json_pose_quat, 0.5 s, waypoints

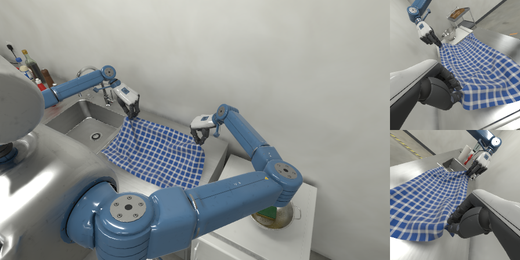R 739 -124 224, 1 2 -100, 0 100 2, 0, tips 21 53 178, 34 70 178, 10 71 179, -14 61 79, -31 59 72. L 731 349 221, -1 -1 -100, 0 100 -1, 0, tips 23 -60 175, 35 -77 178, 8 -76 177, -15 -61 80, -31 -60 72. Camera -10 -437 1149, 63 29 -72, 45 -89 3
{"right": {"position": [0.739, -0.124, 0.224], "rotation": [0.007, 0.001, 1.000, 0.008], "gripper": 0.000, "thumb": [0.021, 0.053, 0.178], "index": [0.034, 0.070, 0.178], "middle": [0.010, 0.071, 0.179], "ring": [-0.014, 0.061, 0.079], "little": [-0.031, 0.059, 0.072]}, "left": {"position": [0.731, 0.349, 0.221], "rotation": [0.003, 0.001, -1.000, 0.004], "gripper": 0.000, "thumb": [0.023, -0.060, 0.175], "index": [0.035, -0.077, 0.178], "middle": [0.008, -0.076, 0.177], "ring": [-0.015, -0.061, 0.080], "little": [-0.031, -0.060, 0.072]}}

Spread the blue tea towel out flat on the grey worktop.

{"right": {"position": [0.699, -0.128, 0.326], "rotation": [0.005, 0.000, 1.000, 0.009], "thumb": [0.025, 0.095, 0.162], "index": [0.028, 0.053, 0.171], "middle": [0.007, 0.054, 0.169], "ring": [-0.015, 0.060, 0.079]}, "left": {"position": [0.692, 0.347, 0.322], "rotation": [0.006, 0.001, -1.000, 0.005], "thumb": [0.025, -0.087, 0.162], "index": [0.031, -0.062, 0.172], "middle": [0.008, -0.063, 0.170], "ring": [-0.015, -0.061, 0.079], "little": [-0.031, -0.059, 0.072]}}
